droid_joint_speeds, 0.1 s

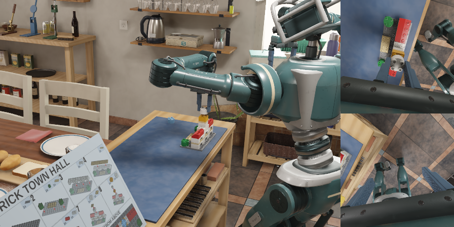R joints 131 43 -94 117 -52 98 -104, 323 -141 317, 0 0 -100, 0 -100 0, 110. L joints 111 63 -103 130 -79 89 15, 340 233 156, 0 0 -100, -77 -64 0, 30. Torso joints 381. Base. Camera -1013 1104 722, 83 -44 -35, -46 -89 2

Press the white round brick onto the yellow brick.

[0.00, 0.00, 0.00, 0.00, 0.00, 0.00, 0.00, 0.00, -0.03, 0.01, -0.02, 0.01, -0.04, -0.03, 0.00, 1.00, 0.000, 0.000, 0.000, 0.00]
